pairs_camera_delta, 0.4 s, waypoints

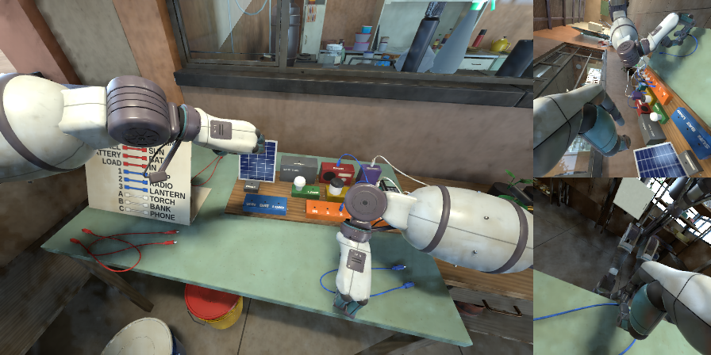R 193 297 487, -1 77 64, -36 59 -72, 0, tips 24 49 134, 28 65 136, 9 54 86. L -49 -72 504, 16 5 99, -99 3 16, 11, tips 21 -36 153, 23 -81 155, 8 -54 93. Base. Camera 585, 0 -75 -66

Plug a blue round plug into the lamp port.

R: position x=+2 y=-20 z=-6 rotation rx=-0.1 ry=+0.0 rz=+0.0 thumb thumb_x=+0 thumb_y=+5 thumb_z=-3 index index_x=+1 index_y=-5 index_z=-3 middle middle_x=+0 middle_y=+1 middle_z=-6 | L: position x=+0 y=+0 z=+0 grip=-1 thumb thumb_x=+0 thumb_y=+0 thumb_z=+0 index index_x=-1 index_y=+0 index_z=+0 middle middle_x=+0 middle_y=+0 middle_z=+0 | base forward=+0 left=+0 turn_left=+0.0
